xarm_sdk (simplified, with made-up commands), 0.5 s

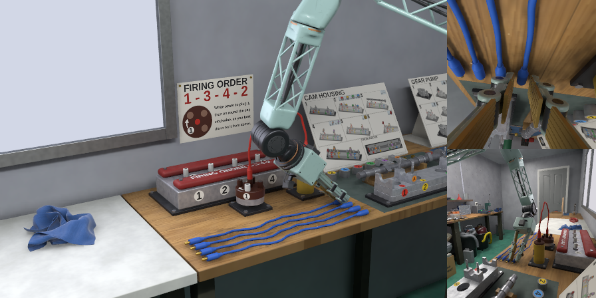R 321 -546 29, -74 0 -67, 0 -100 0, 24. Camera 1348 615 653, -46 -84 -29, -87 48 -3
arm.set_servo_cartesian([321.3, -545.9, 29.4, -179.9, 48.1, 0.2])
arm.set_gripper_position(118)

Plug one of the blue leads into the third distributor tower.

arm.set_servo_cartesian([321.3, -546.3, 27.7, -180.7, 47.7, -0.3])
arm.set_gripper_position(69)
